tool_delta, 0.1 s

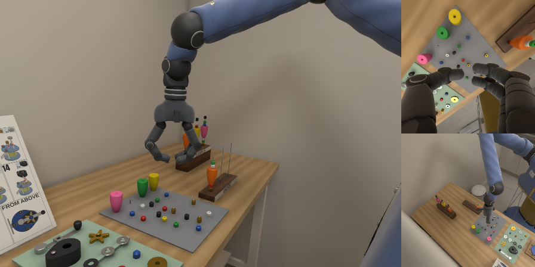R -62 247 703, 1 100 0, 97 -1 24, 15, tips 0 -19 159, 15 18 160, -15 18 161. Base. Camera 393, 2 22 97, 100 -7 0

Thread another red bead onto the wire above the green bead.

R494488537501500482499t500500500i500500500m500500500 B500500500
